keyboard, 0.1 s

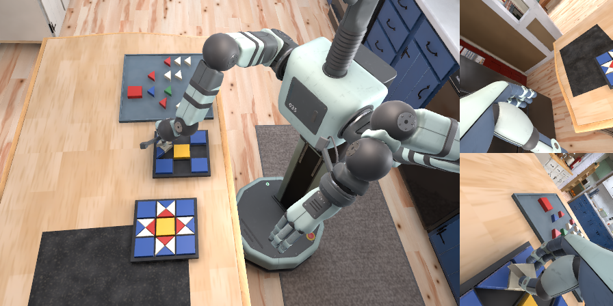R -158 963 701, -1 100 1, -32 -1 95, 18, tips 13 23 104, 20 54 105, 5 53 105, -8 35 47. L 173 610 251, 1 100 0, 82 -1 57, 81, tips 13 10 103, 18 -89 104, 3 -89 105, -11 -90 102. Base. Camera 1021, 7 82 56, 100 -8 0

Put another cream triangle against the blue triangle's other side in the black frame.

R> d2 f1 s12 e3 x15 L> s1
